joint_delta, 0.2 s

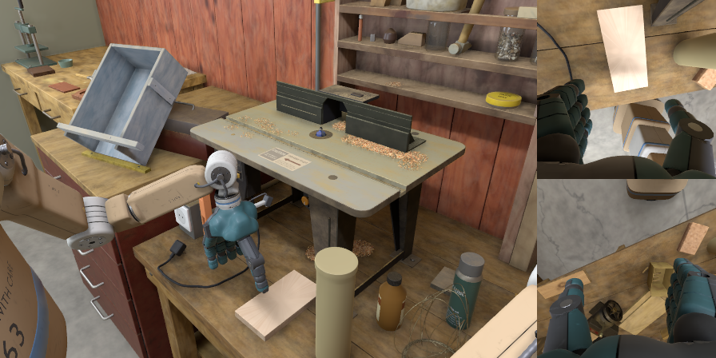R joints 57 16 61 19 -116 -81, 664 -241 308, 0 0 -100, 0 100 0, 156, tips 0 -96 181, 43 93 184, 14 93 184, -14 93 184, -43 93 184. L joints 12 37 104 -135 106 -58, 461 372 173, 7 -12 -99, 29 -95 13, 143, tips 0 86 181, 43 -83 183, 14 -83 183, -14 -83 183, -43 -83 183. Torso joints 563. Camera 306 -434 869, 24 84 -48, 95 -30 -5

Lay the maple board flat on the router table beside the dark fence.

R501500499500500500500 L536412409371493477501t500501500i500500500m500500500r500500500l500500500
